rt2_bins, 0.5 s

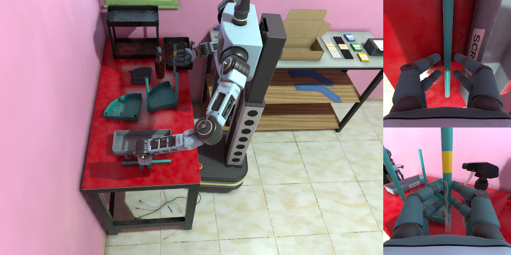R 337 -207 176, 81 59 0, 59 -81 0, 8, tips 18 -11 130, 19 13 130, -19 13 130, -19 -11 130. L 443 408 30, 3 -27 -96, 12 -95 28, 24, tips 19 20 131, 19 -20 131, -19 -20 131, -19 20 131. Base. Camera 269 1124 1266, -3 -61 -79, -100 -3 6

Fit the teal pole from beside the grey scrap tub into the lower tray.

0 128 128 128 128 128 128 255 128 128 128 128 128 128 128 128 128 128 128 128 128 127 123 128 128 128 236 128 120 128 128 133 128 128 136 128 128 120 128 128 128 128
